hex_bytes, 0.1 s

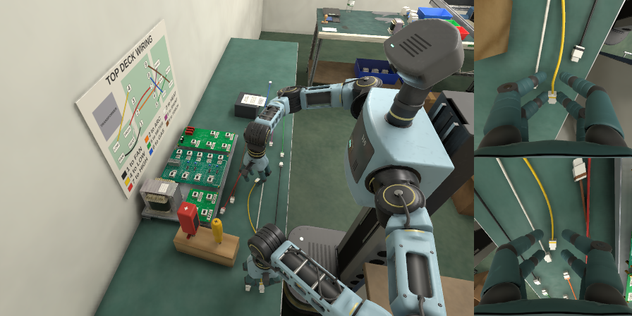R 65 768 618, 0 100 0, -86 0 50, 26, tips 19 -21 131, 19 21 131, -19 21 131, -19 -21 131. L 67 777 261, 0 100 0, 100 0 6, 18, tips 18 17 131, 19 -17 131, -19 -13 130, -19 11 131. Base. Camera 822, 0 73 68, 100 0 0

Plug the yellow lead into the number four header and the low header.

8037FE830800800800C42800800800800800800800800800800800800800800800800800800D78800800800800800800800800800800800800800800800
